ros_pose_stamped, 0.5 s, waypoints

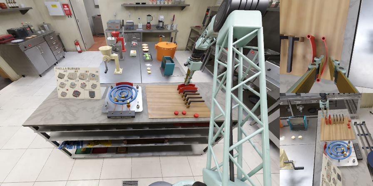R 923 -296 96, 0 0 -100, 100 0 0, 20. Camera 64 208 726, 74 -2 -67, -3 -100 0
pose: {position: {x: 0.9227, y: -0.2960, z: 0.0959}, orientation: {x: -0.709, y: -0.706, z: 0.001, w: 0.000}}
gripper: {position: 0.0200}

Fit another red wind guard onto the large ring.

pose: {position: {x: 0.9236, y: -0.2960, z: 0.0778}, orientation: {x: -0.705, y: -0.709, z: 0.001, w: -0.001}}
